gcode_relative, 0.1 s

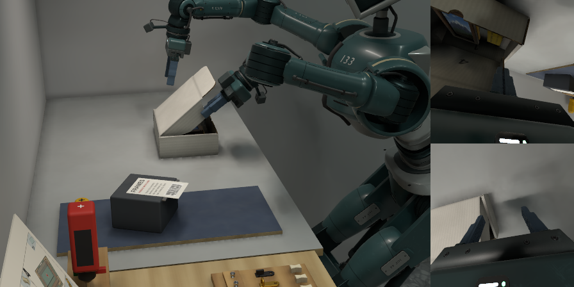R 573 -252 941, 20 5 -98, 10 -100 -3, 80. L 472 -1 918, 78 10 -61, -20 98 -10, 2. Base. Camera 495 1671 1505, -3 -93 -38, -100 3 -1

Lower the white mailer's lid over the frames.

T1 G91 G1 X3.9 Y24.6 Z-2.9 A-0.4 B2.4 C0.5 S79.8
T2 G91 G1 X0.0 Y0.0 Z0.0 A0.0 B0.0 C0.0 S0.0
